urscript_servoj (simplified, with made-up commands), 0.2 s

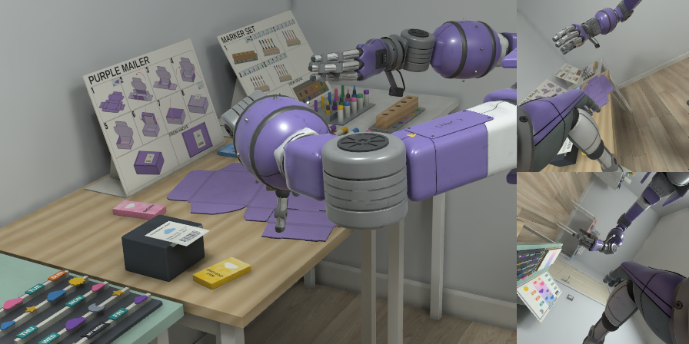R joints 85 64 -62 117 -21 15 16, 540 -77 1154, 88 47 0, -47 88 11, 96, tips 15 -12 123, 21 106 124, 4 106 125, -13 107 122. L joints 110 69 -87 108 116 -56 -45, 461 191 998, 2 -10 -100, -26 96 -10, 72, tips 15 12 123, 15 -105 124, 6 -44 74, -10 -40 66. Torso joints 435. Base. Camera -163 1307 1548, 48 -80 -36, -86 -50 -5
right: servoj([1.4903, 1.1120, -1.0758, 2.0459, -0.3661, 0.2673, 0.2820])
right: rq_move(0)
right: set_thumb([0.015, -0.012, 0.123])
right: set_index([0.021, 0.106, 0.124])
right: set_middle([0.004, 0.106, 0.125])
right: set_ring([-0.013, 0.107, 0.122])
left: servoj([1.9243, 1.2044, -1.5150, 1.8915, 2.0296, -0.9723, -0.7805])
left: rq_move(64)
left: set_thumb([0.015, 0.012, 0.123])
left: set_index([0.015, -0.105, 0.124])
left: set_middle([0.006, -0.044, 0.074])
left: set_ring([-0.010, -0.040, 0.066])
set_torso([0.435])
set_base([0.000, 0.000, 0.0000])

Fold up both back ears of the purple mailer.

right: servoj([1.5462, 1.1338, -1.1506, 2.0746, -0.0744, 0.1271, 0.3471])
left: servoj([1.9220, 1.2039, -1.5163, 1.8906, 2.0294, -0.9706, -0.7819])
left: rq_move(66)
